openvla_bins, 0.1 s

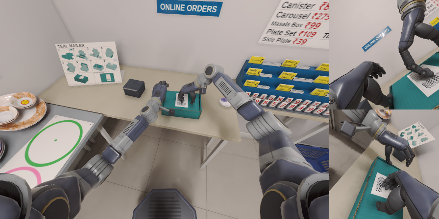R 134 -49 727, 10 66 75, -93 -21 30, 40, tips 15 16 124, 21 72 124, 4 70 125, -12 79 122, -27 80 109. L 6 -108 746, 21 -12 97, -19 97 16, 60, tips 15 -10 123, 21 -86 126, 4 -86 125, -12 -86 122, -27 -88 109. Base. Head 0 50. Camera 1471, 0 -64 -77

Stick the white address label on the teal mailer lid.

122 130 127 128 128 128 125 128 128 128 128 128 128 128 129 128 128 128 128 128 128 128 128 128 128 128 128 128 200 128 128 128 128 128 128 128 128 128 128 128 128 128 128 128 128 128 128 128 128
